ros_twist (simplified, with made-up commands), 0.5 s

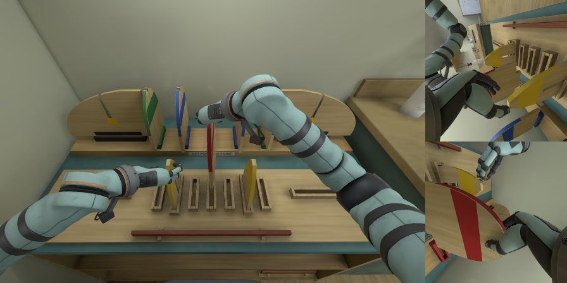R 526 9 307, 70 2 -71, -7 100 -3, 6, tips 14 29 104, 19 48 107, 4 47 106. L 412 129 230, 80 1 -60, 0 100 1, 37, tips 13 -15 104, 18 -64 105, 3 -64 105. Base. Head 0 42. Camera 121 1 651, 68 0 -73, 0 -100 0

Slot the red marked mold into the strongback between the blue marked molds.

right_twist: {linear: {x: 0.213, y: 0.001, z: -0.005}, angular: {x: 0.00, y: 0.00, z: 0.00}}
right_gripper: {position: 0.000}
right_thumb: {thumb_x: 0.000, thumb_y: 0.000, thumb_z: 0.000}
right_index: {index_x: 0.000, index_y: 0.000, index_z: 0.000}
right_middle: {middle_x: 0.000, middle_y: 0.000, middle_z: 0.000}
left_twist: {linear: {x: 0.000, y: 0.000, z: 0.000}, angular: {x: 0.00, y: 0.00, z: 0.00}}
left_gripper: {position: 0.037}
left_thumb: {thumb_x: 0.000, thumb_y: 0.000, thumb_z: 0.000}
left_index: {index_x: 0.000, index_y: 0.000, index_z: 0.000}
left_middle: {middle_x: 0.000, middle_y: 0.000, middle_z: 0.000}
cmd_vel: {linear: {x: 0.000, y: 0.000}, angular: {z: 0.000}}
head: {pan: 0.00, tilt: 0.00}
